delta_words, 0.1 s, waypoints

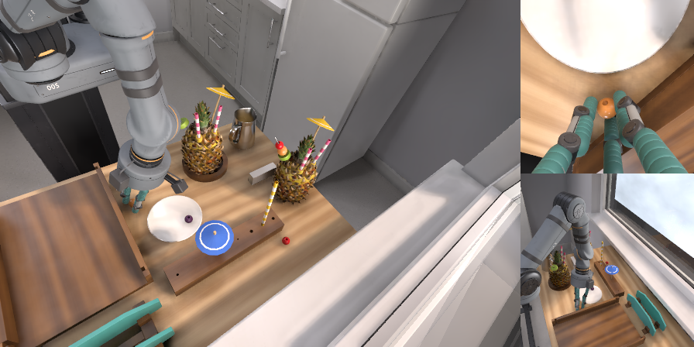R -232 619 377, -31 95 2, 41 15 -90, 24. Base. Camera 638, 12 77 63, 99 -15 0

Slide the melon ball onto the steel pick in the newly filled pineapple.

R up 1 ccw 1 close 3 B500501499
